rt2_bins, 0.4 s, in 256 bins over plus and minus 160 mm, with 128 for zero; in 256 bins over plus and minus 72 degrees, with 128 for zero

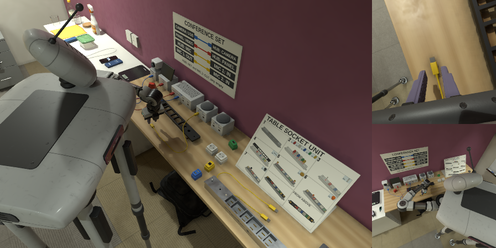R 551 -131 55, 27 22 -94, 62 -78 0, 28. Base. Camera -460 -492 1007, 72 12 -68, 16 -99 0

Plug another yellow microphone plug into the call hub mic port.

0 129 129 102 128 128 132 190 128 128 128
